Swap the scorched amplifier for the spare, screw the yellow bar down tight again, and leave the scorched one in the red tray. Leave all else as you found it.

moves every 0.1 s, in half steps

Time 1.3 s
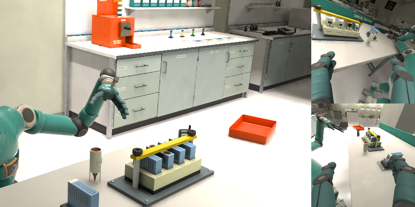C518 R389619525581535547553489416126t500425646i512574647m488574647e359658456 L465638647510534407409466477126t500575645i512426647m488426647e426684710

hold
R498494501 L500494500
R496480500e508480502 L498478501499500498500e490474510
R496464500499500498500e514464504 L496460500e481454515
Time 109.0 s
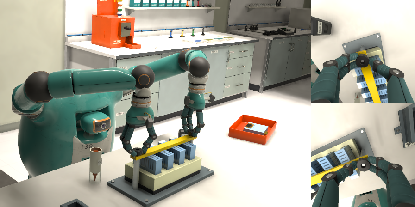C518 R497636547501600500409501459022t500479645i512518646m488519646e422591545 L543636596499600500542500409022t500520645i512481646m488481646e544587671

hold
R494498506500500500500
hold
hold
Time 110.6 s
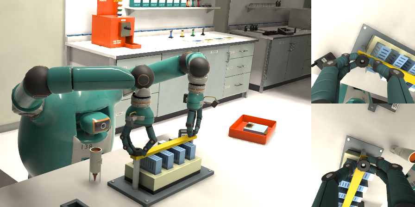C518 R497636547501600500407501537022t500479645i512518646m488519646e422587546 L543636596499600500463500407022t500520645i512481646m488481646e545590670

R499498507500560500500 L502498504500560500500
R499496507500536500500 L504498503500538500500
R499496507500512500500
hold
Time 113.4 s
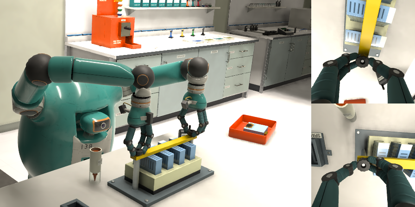C518 R496636548500600500561500579022t500479645i512518646m488519646e422579551 L543637596499600501421499561022t500520645i512481646m488481646e547597668

R504496498500558500500 L498498496500558500500
R504496498499558498500 L498498496500558500500
R503496496499558498500 L497498495500558500500
R503496496499554498500 L497498495498556501500
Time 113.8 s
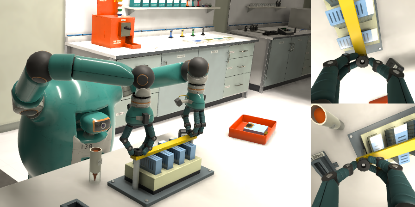C518 R496636548500600500591500542022t500479645i512518646m488519646e422577552 L543637596500600501458499591022t500520645i512481646m488481646e548599668

R503496496500534500500 L495498496498536501500t500466481i500524490
hold
L495498496500502500500
hold
Rt500526488i500480492m500480493 Lt500473487i500519493m500521491
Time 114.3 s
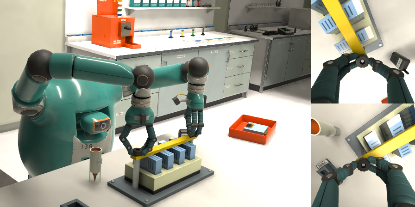C518 R496636548500600500596500528022t500479645i512518646m488519646e422577553 L543637596499600500472500596022t500520645i512481646m488481646e548599668

R501496497t500509497i500493498m500493498 L498498496t500490497i500507498m500508498
R500496500499498498500t500499500i500501500m500501500 L498496496t500501500i500499500m500499500
R500494500499492498500t500498500i500502500m500502500 L498496496500492500500t500502500i500498500m500498500
R500494500500478500500t500497500i500503500m500503500 L499494498500478500500t500503500i500497500m500497500e496488502
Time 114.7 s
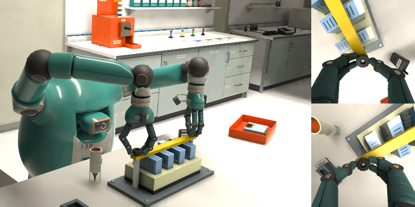C518 R496636548501600500595499530027t500477646i512520647m488521646e421577553 L543636596499600500471500596027t500523646i512480646m488479646e548599668

R500496500500446500500t500497500i500503500m500503500 L499494498500446500500t500503500i500496500m500496500
R500498500500416500500t500495500i500507500m500506500 L500498500500416500500t500505499i500494500m500494500
R500500500500402500500i500506500m500505500e500512491 L500500500500402500500
R500500500500398500500 L500500500500398500500t500503500
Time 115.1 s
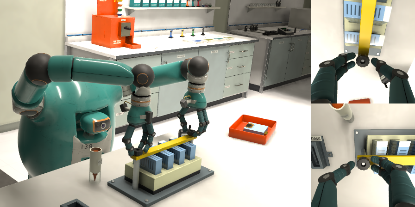C518 R496635547501600500566499575037t500472646i512526647m488526647e421579551 L543636596499600500425499567036t500527645i512474646m488474646e547597668

R498500501500398500500t500499500 L500498500500398500500i500498500
R498502501498398501500 L501502502500398500500
R500500500500398500500 L500500500500398500500e496484505
R500498500500398500500 L500498500500398500500
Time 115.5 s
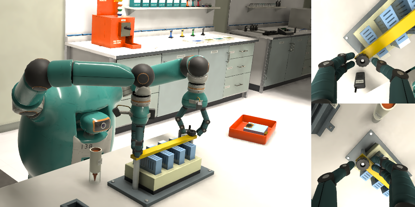C518 R496635548500600500486500599040t500471646i512528647m488527647e421583549 L543636596499600500401499487039t500529645i512473646m488473646e546594669

R500500500500398500500 L501498502500398500500
R501500502500398500500 L500498500500398500500
R500500500500398500500e502510495 L500500500500398500500
R500500500500398500500 L500500500500398500500
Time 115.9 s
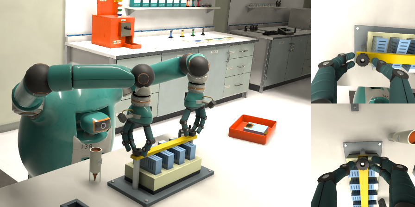C518 R496635548500600500421500562040t500471646i512528647m488527647e422586547 L543636596499600500438499422039t500529645i512473646m488473646e546592670

R500500500500398500500 L500500500502398499500e491482505
R500502500500398500500 L500500500502398499500
R500502500500398500500 L500502500500398500500
R500504500500406500500t500504500i500496500m500496500 L500504500500404500500t500496500i500504500m500504500
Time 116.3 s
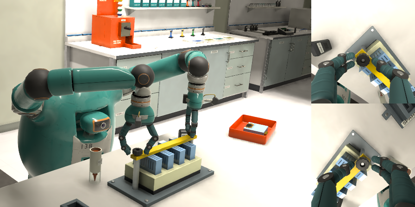C518 R496636548500600500400500491039t500471646i512528647m488527647e422589545 L543636596499600500509500400039t500529645i512473646m488473646e544588670

R501502502500440500500t500505500i500495500m500495500 L501502502500438500500t500495500
R500498500500474500500t500505500i500495500 L500498500500476500500t500495500i500504500m500505500
Rt500505500i500495500m500495500 Lt500495500i500504500m500504500
R500500500500502500500t500501500i500495500m500495500 Lt500499500i500504500m500504500
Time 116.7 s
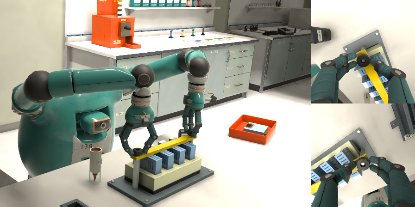C518 R496636548500600500404500472029t500476646i512522647m488522646e423591545 L543636596499600500528500404029t500524646i512477646m488478646e544588670

R500500500500510500500i500495500m500495500 L500500500500508500500t500500499i500504500m500504500
R498500501500518500500i500495500m500495500 L500500500500518500500t500501499i500504500m500504500
R498500501500534500500i500500499m500498500 L501500502500534500500i500504500m500504500
R499500503500548500500t500515495i500491497m500491497 L501500502499548498500i500499500m500499500
